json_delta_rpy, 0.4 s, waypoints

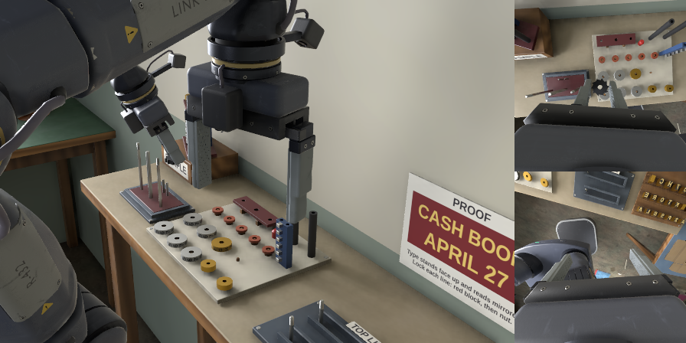R 231 -306 300, 0 0 -100, 0 -100 0, 110. L 528 106 141, 37 -20 -91, -48 -88 0, 33. Camera -198 -657 567, 72 56 -41, 62 -79 0

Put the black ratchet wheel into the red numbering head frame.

{"right": {"position": {"x": 0.1, "y": 0.3, "z": 0.0}, "rotation": {"roll": -0.1, "pitch": -0.1, "yaw": 0.0}}, "left": {"position": {"x": 25.0, "y": 101.5, "z": -1.4}, "rotation": {"roll": 0.1, "pitch": 0.1, "yaw": 8.4}, "grip": 0.00}}
